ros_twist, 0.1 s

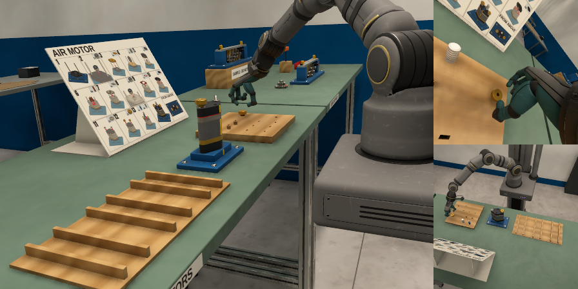R 512 -384 42, 0 0 -100, 94 -33 0, 22, tips 13 15 91, 14 63 92, 6 36 62. Base. Camera 50 783 306, 41 -86 -29, -91 -42 -5

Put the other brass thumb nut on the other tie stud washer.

twist: {linear: {x: 0.006, y: 0.003, z: -0.002}, angular: {x: 0.00, y: 0.00, z: 0.00}}
gripper: {position: 0.022}
thumb: {thumb_x: 0.000, thumb_y: 0.000, thumb_z: 0.000}
index: {index_x: 0.000, index_y: 0.000, index_z: 0.000}
middle: {middle_x: 0.000, middle_y: 0.000, middle_z: 0.000}
cmd_vel: {linear: {x: 0.000, y: 0.000}, angular: {z: 0.00}}
